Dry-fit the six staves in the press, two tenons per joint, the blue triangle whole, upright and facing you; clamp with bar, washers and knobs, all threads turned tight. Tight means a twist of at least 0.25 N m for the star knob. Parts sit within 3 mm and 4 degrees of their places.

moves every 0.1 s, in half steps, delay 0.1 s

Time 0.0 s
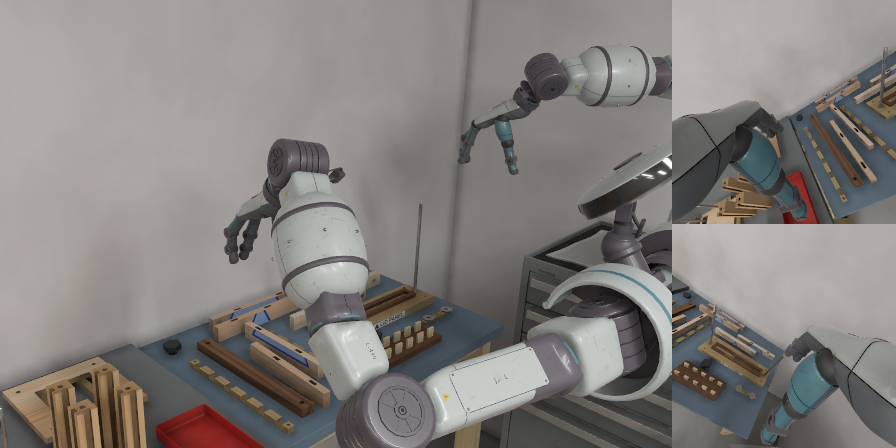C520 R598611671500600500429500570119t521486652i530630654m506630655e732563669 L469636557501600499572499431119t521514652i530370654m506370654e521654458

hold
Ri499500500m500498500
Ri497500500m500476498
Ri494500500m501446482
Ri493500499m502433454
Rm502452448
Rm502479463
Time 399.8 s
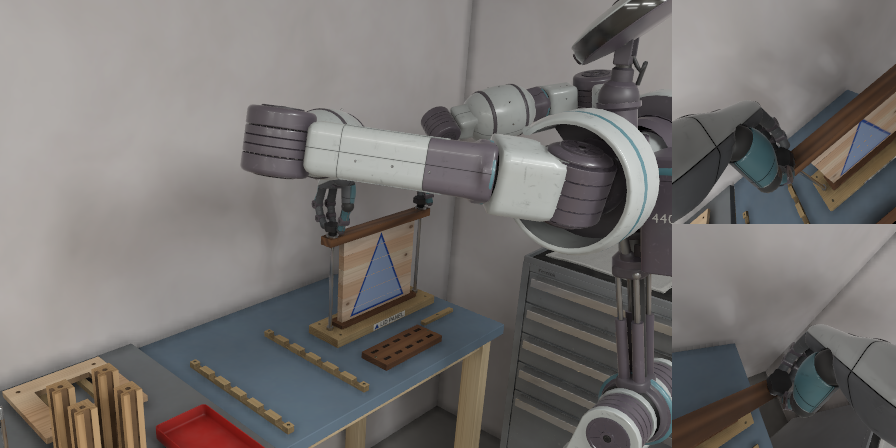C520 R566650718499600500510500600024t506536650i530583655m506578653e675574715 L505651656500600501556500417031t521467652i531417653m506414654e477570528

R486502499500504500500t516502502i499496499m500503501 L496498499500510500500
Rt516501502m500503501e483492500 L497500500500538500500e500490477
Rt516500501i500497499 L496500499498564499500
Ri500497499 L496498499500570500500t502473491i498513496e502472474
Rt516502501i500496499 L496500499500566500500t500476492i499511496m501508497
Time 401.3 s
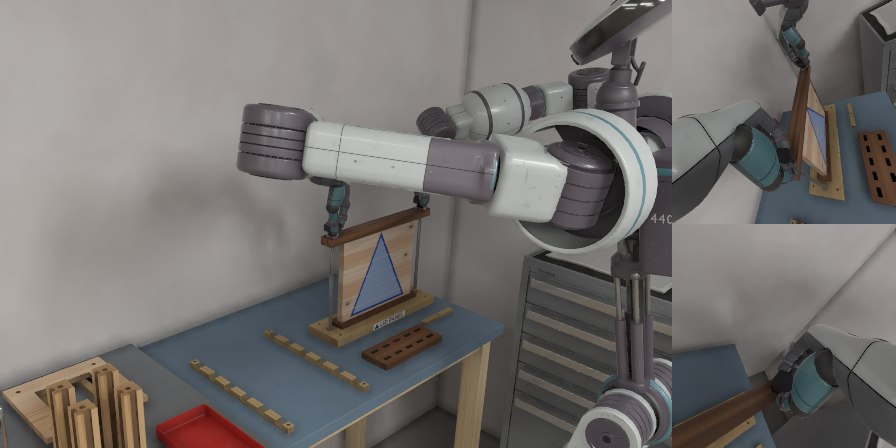C520 R565650718500600500512500599030t514532652i531583655m506582654e672573715 L505651655501600500473500404028t527466652i530419653m505416653e477568522

Rt500519495i499487496m500494498 L498500503500540500500t492476492e497556508
Rt501517496i499489497m500495499 L498500503500556500500
L499502504500558500500
Rt501518496i500488497 L499500504500548500500t491476492m501507498
L501500506498534499500
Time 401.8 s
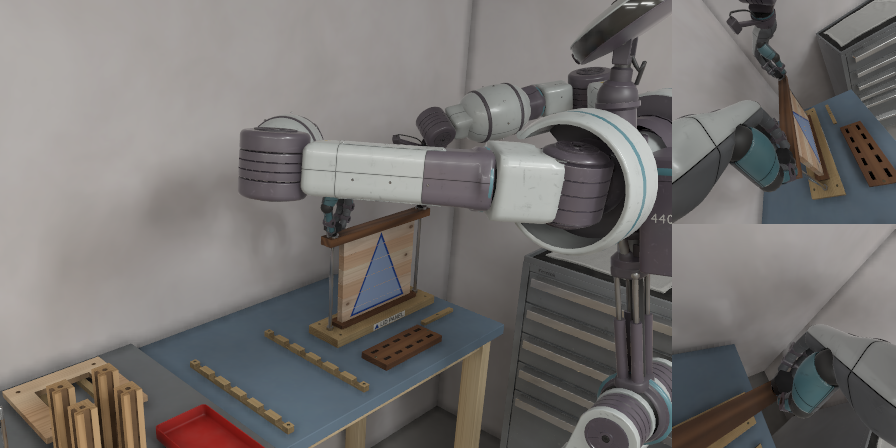C520 R564650718500600500512500599031t512532652i530583655m506583654e672572715 L505651654500600501443501418028t527466652i530419653m505416653e476579525

L501502506498522499500
Lt490476492
Rt502516496i499489497
hold
Ri499490498 Lt490477492i500510497
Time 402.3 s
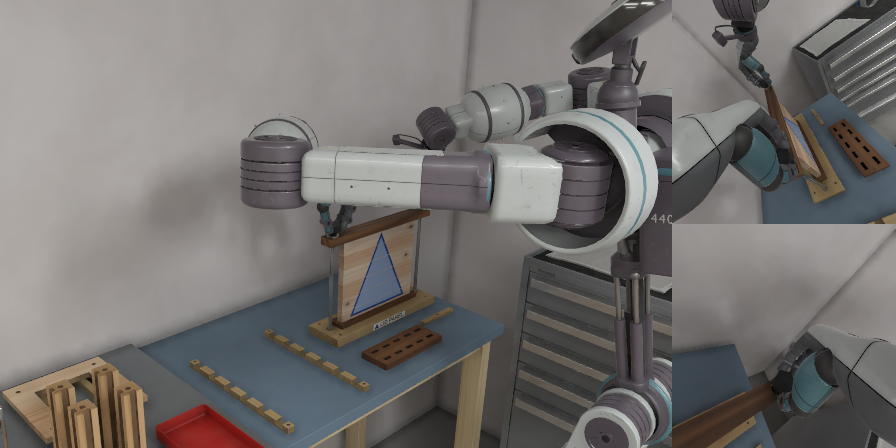C520 R564650718500600500512500599031t512532652i531583655m506583654e672572715 L505651654501600500431501428028t526466653i530419653m505416653e476582527

L501502506499516502500e501498518
Rt501517496i500489497 L501502506499546502500
L500502507499572502500t490476491
Rt502516496m501495498 L500502507500582500500e512518581
L502502507497580500500t487474490i500511497m502508497
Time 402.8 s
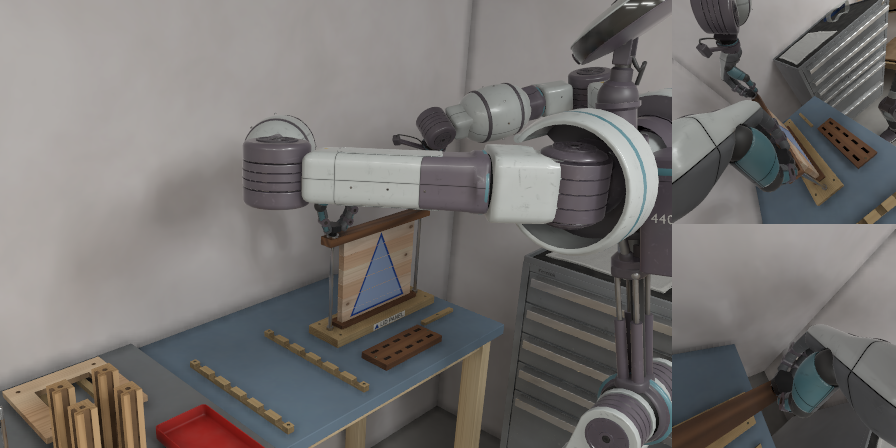C520 R564650718500600501512499599031t512532652i531583655m506583654e672573715 L504651654500600500414500449027t528466652i530420653m505415654e477584534

L502502507497574500500t495475492i499514496m501508497
Rt501518495i499488497m501494498 L500500513499560502500
Rt500520495i499486496m500493498 L504500515499542502500i499508497e514496555
Rt500521494i499485496m500492498 L505500514499524502500t492479493i500511497m500510498e510492537
L505500514498512499500t490482495i500510498m501508499
